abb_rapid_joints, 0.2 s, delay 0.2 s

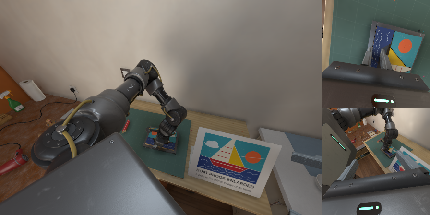R joints 133 51 -124 144 -2 13 -78, 324 -60 1398, -9 91 -41, 100 9 0, 110. L joints 89 36 -131 118 -72 -12 113, 352 365 979, -18 29 -94, 84 54 1, 22. Torso joints 930. Base. Camera 108 61 1632, 51 54 -67, 73 -69 0
T_ROB_R: MoveAbsJ [133.2,50.7,-124.0,143.8,-1.6,13.2,-77.7], vmax, fine, tool0;
T_ROB_R: g_MoveTo 110.0;
T_ROB_L: MoveAbsJ [89.0,36.4,-131.1,118.0,-71.8,-12.1,113.2], vmax, fine, tool0;
T_ROB_L: g_MoveTo 22.0;
Set_torso [929.8];
Set_base [0.0,0.0,0.0];

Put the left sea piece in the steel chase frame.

T_ROB_L: MoveAbsJ [89.0,36.5,-131.0,118.0,-71.7,-12.0,112.9], vmax, fine, tool0;
T_ROB_L: g_MoveTo 37.0;
Set_base [0.2,0.0,0.0];
